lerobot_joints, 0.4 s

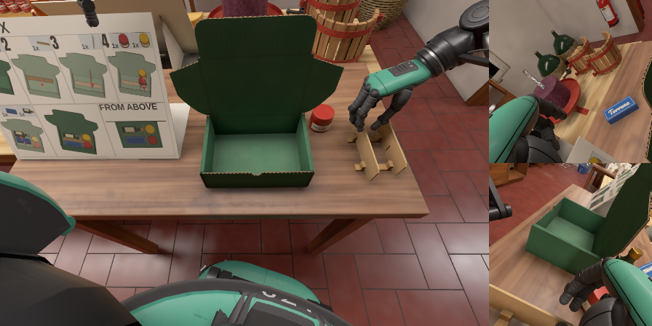R joints 69 27 -52 60 102 -100 -73, 516 -128 73, -26 5 -96, -27 95 12, 19, tips 15 30 124, 24 64 126, 6 64 125, -10 40 66, -21 39 60. L joints 36 59 14 120 76 -96 7, 456 333 307, 13 -5 -99, -93 34 -14, 72, tips 15 12 123, 15 -105 124, 6 -44 74, -10 -40 66, -22 -39 60. Torso joints 228. Base. Head 17 51. Camera 131 23 463, 48 18 -86, 29 -95 -4
{"right_j1.pos": 69.4, "right_j2.pos": 27.2, "right_j3.pos": -52.4, "right_j4.pos": 59.6, "right_j5.pos": 102.4, "right_j6.pos": -100.4, "right_j7.pos": -73.2, "right_grip.pos": 20, "right_thumb_x.pos": 15.2, "right_thumb_y.pos": 29.9, "right_thumb_z.pos": 124.3, "right_index_x.pos": 23.7, "right_index_y.pos": 63.9, "right_index_z.pos": 125.6, "right_middle_x.pos": 6.3, "right_middle_y.pos": 64.1, "right_middle_z.pos": 125.3, "right_ring_x.pos": -9.6, "right_ring_y.pos": 40.1, "right_ring_z.pos": 66.3, "right_little_x.pos": -21.2, "right_little_y.pos": 38.9, "right_little_z.pos": 59.8, "left_j1.pos": 36.5, "left_j2.pos": 59.2, "left_j3.pos": 13.6, "left_j4.pos": 119.8, "left_j5.pos": 76.0, "left_j6.pos": -96.4, "left_j7.pos": 6.8, "left_grip.pos": 75, "left_thumb_x.pos": 15.1, "left_thumb_y.pos": 12.3, "left_thumb_z.pos": 123.0, "left_index_x.pos": 14.9, "left_index_y.pos": -105.4, "left_index_z.pos": 123.6, "left_middle_x.pos": 6.3, "left_middle_y.pos": -43.6, "left_middle_z.pos": 74.2, "left_ring_x.pos": -10.2, "left_ring_y.pos": -40.4, "left_ring_z.pos": 66.0, "left_little_x.pos": -21.7, "left_little_y.pos": -39.1, "left_little_z.pos": 59.8, "t1.pos": 228.4, "forward.pos": 0.0, "left.pos": 0.0, "turn_left.pos": 0.0, "pan.pos": 17.3, "tilt.pos": 51.5}

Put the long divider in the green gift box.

{"right_j1.pos": 67.2, "right_j2.pos": 26.7, "right_j3.pos": -52.7, "right_j4.pos": 58.8, "right_j5.pos": 101.2, "right_j6.pos": -98.4, "right_j7.pos": -74.7, "right_grip.pos": 17, "right_thumb_x.pos": 15.3, "right_thumb_y.pos": 30.8, "right_thumb_z.pos": 125.1, "right_index_x.pos": 23.7, "right_index_y.pos": 62.1, "right_index_z.pos": 125.3, "right_middle_x.pos": 6.3, "right_middle_y.pos": 62.3, "right_middle_z.pos": 125.0, "right_ring_x.pos": -9.6, "right_ring_y.pos": 40.1, "right_ring_z.pos": 66.1, "right_little_x.pos": -21.3, "right_little_y.pos": 38.9, "right_little_z.pos": 59.7, "left_j1.pos": 36.5, "left_j2.pos": 59.2, "left_j3.pos": 13.6, "left_j4.pos": 119.8, "left_j5.pos": 76.0, "left_j6.pos": -96.4, "left_j7.pos": 6.8, "left_grip.pos": 75, "left_thumb_x.pos": 15.1, "left_thumb_y.pos": 12.0, "left_thumb_z.pos": 123.1, "left_index_x.pos": 14.8, "left_index_y.pos": -105.7, "left_index_z.pos": 124.1, "left_middle_x.pos": 6.6, "left_middle_y.pos": -44.0, "left_middle_z.pos": 74.1, "left_ring_x.pos": -10.3, "left_ring_y.pos": -40.7, "left_ring_z.pos": 66.4, "left_little_x.pos": -21.8, "left_little_y.pos": -39.4, "left_little_z.pos": 60.1, "t1.pos": 228.4, "forward.pos": 0.0, "left.pos": 0.0, "turn_left.pos": 0.0, "pan.pos": 17.3, "tilt.pos": 51.5}
